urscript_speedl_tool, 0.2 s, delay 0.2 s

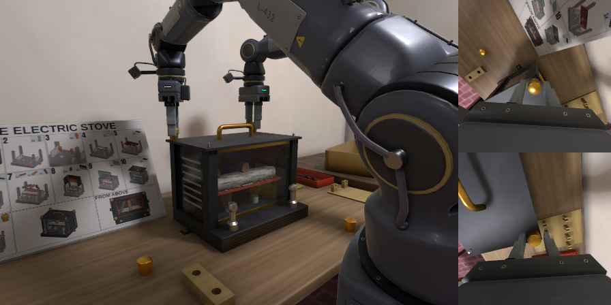R 77 66 864, 0 100 0, -47 0 88, 36. L -144 67 689, 0 100 0, -6 0 100, 36. Base. Camera 311, 0 18 98, 100 1 0

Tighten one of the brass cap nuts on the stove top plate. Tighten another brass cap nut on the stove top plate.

speedl(in_tool([-0.004, -0.002, -0.001, -0.02, -0.02, -2.10]), a=5) # right
rq_move(171) # right
speedl(in_tool([0.003, -0.001, -0.001, 0.01, 0.00, -2.10]), a=5) # left
rq_move(171) # left
set_base([0.000, 0.000, 0.00])
